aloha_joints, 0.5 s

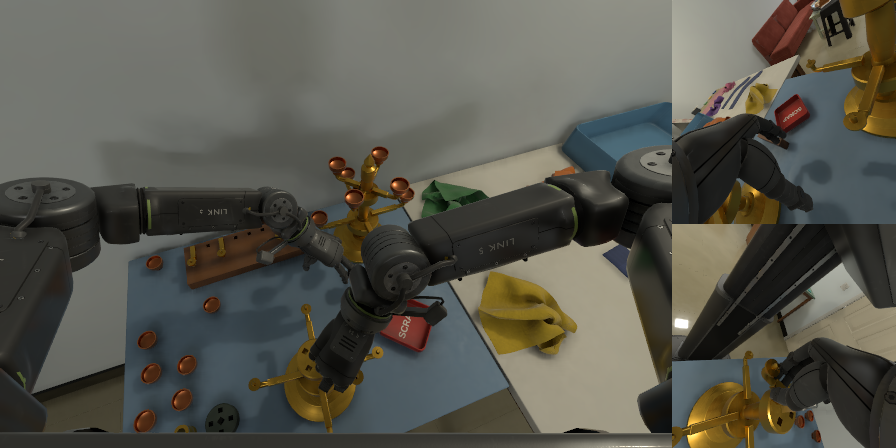R joints 80 32 -107 132 -83 50 117, 222 -4 236, 6 15 -99, -87 48 2, 7, tips 12 29 105, 20 49 105, 5 49 106, -8 36 47, -18 35 43. L joints 71 29 -106 88 -71 41 117, 433 21 121, 0 0 -100, 26 96 0, 76, tips 13 5 104, 20 -83 105, 5 -84 105, -8 -34 55, -18 -33 50. Torso joints 870. Base. Head 0 54. Camera 127 0 730, 58 0 -81, 0 -100 0
[1.243, 0.508, -1.856, 1.538, -1.243, 0.711, 2.047, 0.95, 0.013, 0.005, 0.104, 0.020, -0.083, 0.105, 0.005, -0.084, 0.105, -0.008, -0.034, 0.055, -0.018, -0.033, 0.050, 1.395, 0.559, -1.869, 2.307, -1.445, 0.875, 2.036, 0.09, 0.012, 0.029, 0.105, 0.020, 0.049, 0.105, 0.005, 0.049, 0.106, -0.008, 0.036, 0.047, -0.018, 0.035, 0.043, 0.870, 0.000, 0.000, 0.000, 0.001, 0.950]

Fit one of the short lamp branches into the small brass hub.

[1.242, 0.508, -1.856, 1.537, -1.243, 0.711, 2.047, 0.95, 0.013, 0.006, 0.104, 0.020, -0.083, 0.105, 0.005, -0.084, 0.105, -0.008, -0.033, 0.055, -0.018, -0.033, 0.049, 1.374, 0.556, -1.887, 2.293, -1.470, 0.864, 2.027, 0.00, 0.014, 0.042, 0.100, 0.019, 0.043, 0.103, 0.005, 0.043, 0.103, -0.008, 0.036, 0.047, -0.018, 0.035, 0.043, 0.870, 0.000, 0.000, 0.000, 0.003, 0.949]
